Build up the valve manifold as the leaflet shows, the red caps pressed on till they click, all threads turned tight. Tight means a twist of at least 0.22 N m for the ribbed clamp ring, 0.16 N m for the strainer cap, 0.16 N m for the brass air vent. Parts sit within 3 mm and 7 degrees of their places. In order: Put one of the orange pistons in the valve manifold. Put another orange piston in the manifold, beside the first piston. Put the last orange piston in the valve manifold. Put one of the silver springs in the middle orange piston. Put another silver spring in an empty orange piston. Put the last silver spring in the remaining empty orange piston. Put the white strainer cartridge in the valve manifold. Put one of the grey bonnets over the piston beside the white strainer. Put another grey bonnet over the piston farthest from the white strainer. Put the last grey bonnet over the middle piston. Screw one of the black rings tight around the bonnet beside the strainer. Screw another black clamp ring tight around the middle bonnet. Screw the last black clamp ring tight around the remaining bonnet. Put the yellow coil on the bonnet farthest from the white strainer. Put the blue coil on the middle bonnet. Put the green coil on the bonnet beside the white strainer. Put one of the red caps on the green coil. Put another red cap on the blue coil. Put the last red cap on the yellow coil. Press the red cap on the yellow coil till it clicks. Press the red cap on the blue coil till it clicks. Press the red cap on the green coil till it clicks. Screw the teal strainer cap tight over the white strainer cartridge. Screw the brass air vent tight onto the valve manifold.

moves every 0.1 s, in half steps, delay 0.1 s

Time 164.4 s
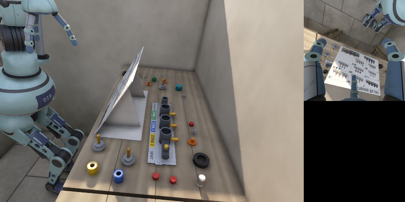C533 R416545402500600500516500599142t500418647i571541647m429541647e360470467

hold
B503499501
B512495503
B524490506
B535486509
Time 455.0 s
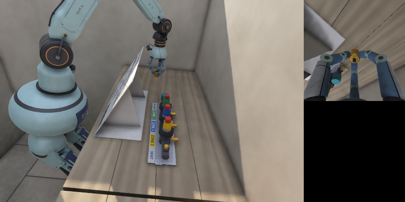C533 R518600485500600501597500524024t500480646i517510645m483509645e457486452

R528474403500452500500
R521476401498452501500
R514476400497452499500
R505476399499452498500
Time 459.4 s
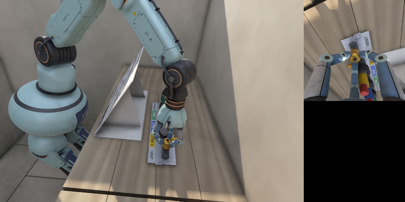C533 R523611361500600500438500579024t500481645i518511646m484510646e466497402

R502500499500578500500
R503500501500598500500
R503500501500608500500
R503500501500610500500
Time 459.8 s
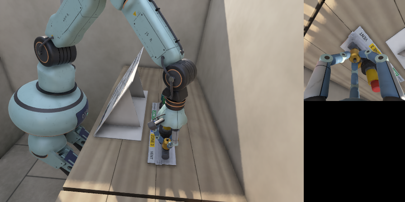C533 R523612361500600500487500599024t500481645i519510646m484510646e466497402

R503500501500610500500
R501500502500610500500
R501500502500610500500t501518491i477488487m518488489
R501500502500608500500
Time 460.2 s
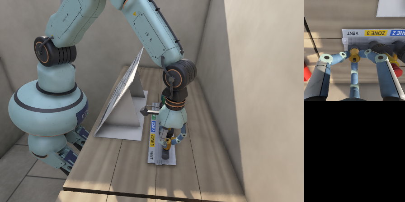C533 R523612361500600500563500577024t500480646i518509646m484509646e466497402

R503500501500608500500
R503500501500608500500
R503500501499610498500
R503500501499610498500
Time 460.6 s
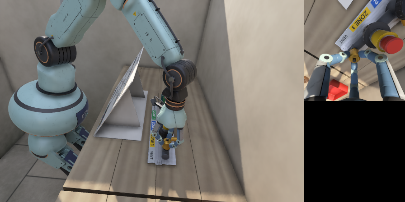C533 R523612361500600500600500509024t500480646i518510646m483509646e466497402

R503500501500610500500
R503500501500610500500
R503500503499610498500
R503500501499608498500
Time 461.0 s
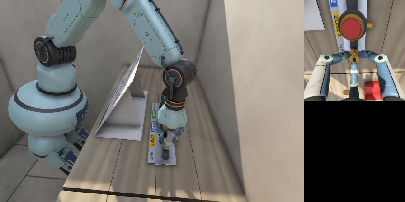C533 R522612361499600500575500434024t500480646i517510646m483509646e466497402

R504500500499610498500t501518491i480486487m520489488
R504500500500610500500
R503500501500610500500
R504500500499610498500
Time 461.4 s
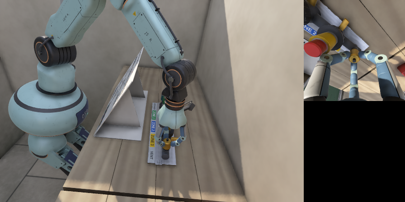C533 R522612361500600500504500400024t500480645i517511646m482509646e466497402

R504500500499610498500
R504500500499610498500
R504500500500610500500
R503500501500610500500t501517491i481484487m521489487
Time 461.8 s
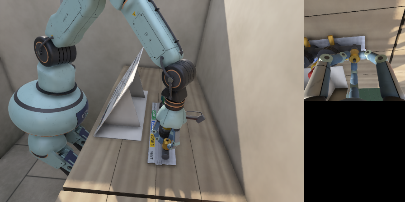C533 R523612361500600500431500428024t500481645i517511646m482509646e466497402

R503500501498610501500
R502500499498608501500
R504500499500596500500
R502500499500580500500
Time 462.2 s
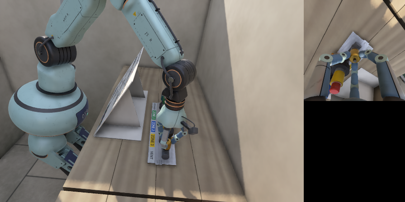C533 R523612361500600500400500500024t500481645i518510646m483510646e466497402

R502500499500548500500
hold
Rt501517492m519487489
hold
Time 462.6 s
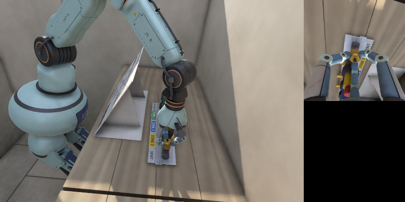C533 R523612361500600500407500536024t500481645i518510646m484511645e466497402

Rt501513494i483489490m515490492
Rt500504498i494496497m505497497
Rt500499500i501500500m499501500
R502500499500498500500t500497500i503501500m497502500
R502498499500494500500t500497500
R500488500500478500500
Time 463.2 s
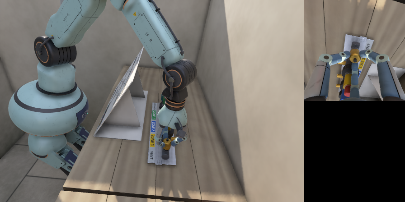C533 R523612361500600500407500536028t500479645i520512646m482512646e466497402

R500478500500458500500i501500500
R500482500500432500500
R500490500500408500500t500498500i501501500m498500500
R500496500500398500500t500497501m497500500
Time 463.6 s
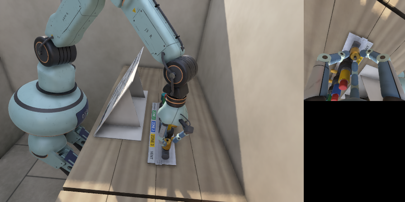C533 R523609361500600500400500506031t500477645i522512646m481513646e465496403

R500500500500398500500
R500500500500396500500t500498501
R500500500502396499500m499501501
R500500500502396499500
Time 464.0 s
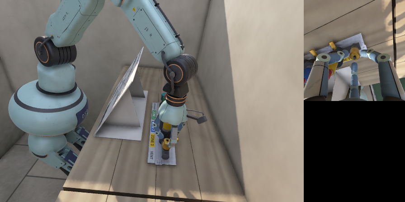C533 R523608361500600499425500434035t500475646i522513646m478513646e465496403

R500502500500398500500
R500500500500396500500
R500500500500396500500
R500500500500396500500
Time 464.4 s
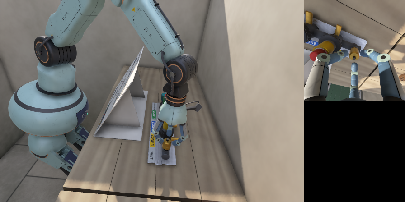C533 R523608361500600500492500400036t500474646i522513646m477514647e465496403

R500500500500396500500
R500500500500398500500
R500500500500396500500
R500500500500394500500
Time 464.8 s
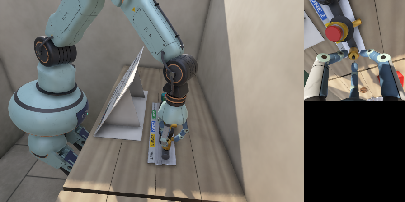C533 R523608361500600500564499423036t500474646i522513646m477514647e465496403

R500500500500396500500
R500500500500396500500
R500500500500396500500
R500500500500396500500
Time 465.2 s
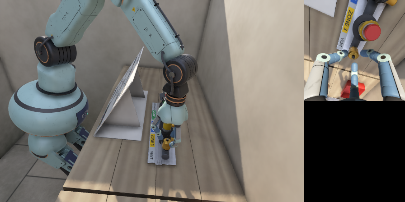C533 R523608361501600500600499490036t500474646i522513646m477514647e465496403

R500500500500396500500
R500500500500398500500
R500502500500400500500
R500512500498408501500
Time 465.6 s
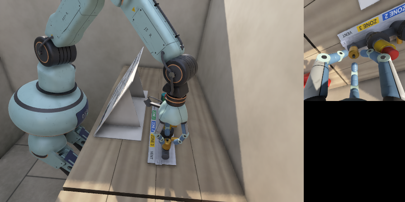C533 R523608361500600500578500563036t500474646i522513646m477514647e465496403

R500520500498426501500
R500516500500458500500
hold
R500500500500498500500
